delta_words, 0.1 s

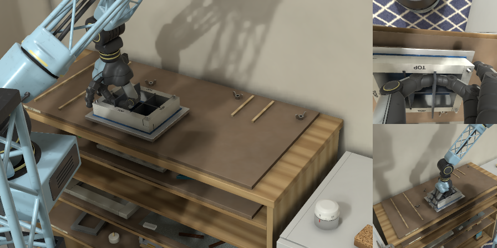R -261 950 1594, 1 99 12, -83 -6 56, 0, tips 0 -13 157, 30 95 176, 0 8 159, -30 103 174. Camera 1010, -3 54 84, 100 6 0

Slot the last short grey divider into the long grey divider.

R right 3 away 3 open 1t500514492i500500500m500477483r500505496
